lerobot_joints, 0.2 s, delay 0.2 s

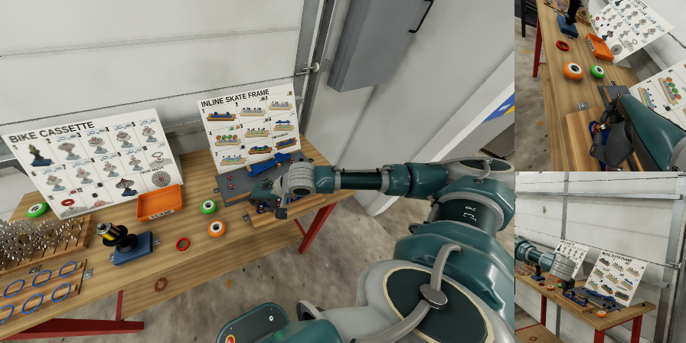R joints 64 77 -87 130 59 -41 19, 407 -167 29, 0 0 -100, 73 68 0, 10, tips 18 29 106, 18 64 108, 6 43 73, -10 41 64, -22 41 57. Torso joints 697. Base. Head -23 48. Camera 125 -35 567, 62 -26 -74, -39 -92 0
{"j1.pos": 63.9, "j2.pos": 76.6, "j3.pos": -87.3, "j4.pos": 130.1, "j5.pos": 58.8, "j6.pos": -41.1, "j7.pos": 19.2, "grip.pos": 10, "thumb_x.pos": 17.5, "thumb_y.pos": 29.3, "thumb_z.pos": 106.3, "index_x.pos": 17.7, "index_y.pos": 64.4, "index_z.pos": 107.7, "middle_x.pos": 6.4, "middle_y.pos": 43.4, "middle_z.pos": 73.0, "ring_x.pos": -9.7, "ring_y.pos": 40.5, "ring_z.pos": 64.3, "little_x.pos": -21.9, "little_y.pos": 40.6, "little_z.pos": 57.0, "t1.pos": 696.9, "forward.pos": 0.0, "left.pos": 0.0, "turn_left.pos": 0.0, "pan.pos": -22.7, "tilt.pos": 47.8}

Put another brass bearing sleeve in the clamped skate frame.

{"j1.pos": 71.9, "j2.pos": 77.7, "j3.pos": -88.5, "j4.pos": 129.4, "j5.pos": 70.3, "j6.pos": -43.7, "j7.pos": 10.5, "grip.pos": 10, "thumb_x.pos": 17.5, "thumb_y.pos": 29.1, "thumb_z.pos": 105.8, "index_x.pos": 17.4, "index_y.pos": 64.2, "index_z.pos": 107.6, "middle_x.pos": 6.4, "middle_y.pos": 43.4, "middle_z.pos": 73.7, "ring_x.pos": -9.7, "ring_y.pos": 40.4, "ring_z.pos": 65.7, "little_x.pos": -21.3, "little_y.pos": 39.6, "little_z.pos": 58.9, "t1.pos": 696.8, "forward.pos": 0.1, "left.pos": 0.0, "turn_left.pos": 0.0, "pan.pos": -22.5, "tilt.pos": 47.8}
